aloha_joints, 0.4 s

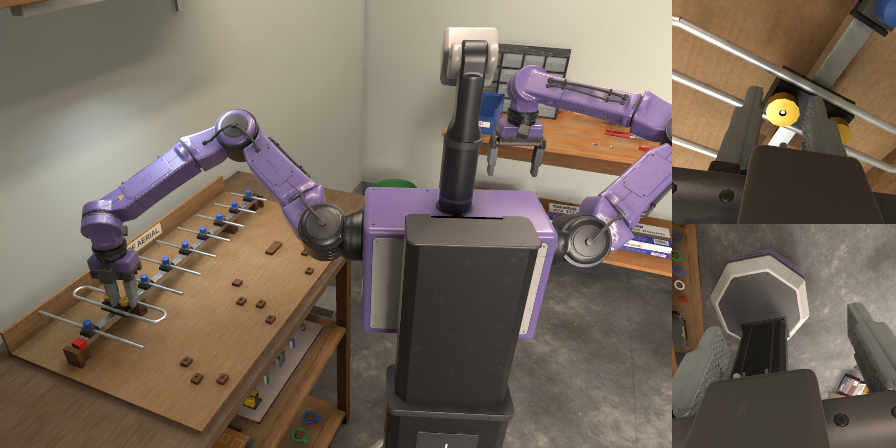R joints 151 51 60 117 -12 -115 95, 381 -188 300, 0 0 -100, 0 -100 0, 94. L joints 129 37 -89 95 80 -76 75, 86 711 93, 0 0 -100, 3 100 0, 34. Torso joints 645. Base. Camera -814 158 859, 85 6 -52, 7 -100 -1
[2.246, 0.638, -1.548, 1.665, 1.399, -1.324, 1.315, 0.36, 2.632, 0.894, 1.051, 2.042, -0.206, -1.999, 1.657, 1.00, 0.645, 0.000, 0.000, 0.000]

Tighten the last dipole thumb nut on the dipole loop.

[2.224, 0.642, -1.546, 1.662, 1.424, -1.338, 1.734, 0.20, 2.630, 0.896, 1.051, 2.045, -0.211, -1.995, 1.656, 1.00, 0.646, 0.000, 0.000, 0.000]
